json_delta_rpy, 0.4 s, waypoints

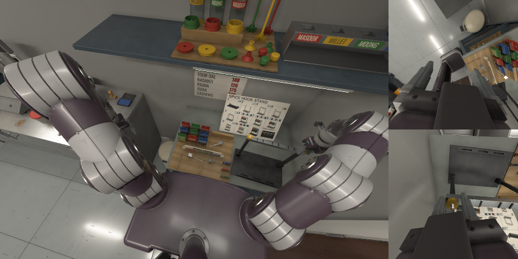R 439 -474 283, 1 0 -100, -21 98 0, 38. L 254 421 392, 0 1 -100, 76 -65 0, 94. Base. Camera 9 16 982, 52 13 -85, 24 -97 0

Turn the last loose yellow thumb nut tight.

{"right": {"position": {"x": 0.5, "y": -0.5, "z": 0.0}, "rotation": {"roll": 0.0, "pitch": 0.0, "yaw": 46.5}}, "left": {"position": {"x": 0.4, "y": -0.7, "z": 0.2}}}
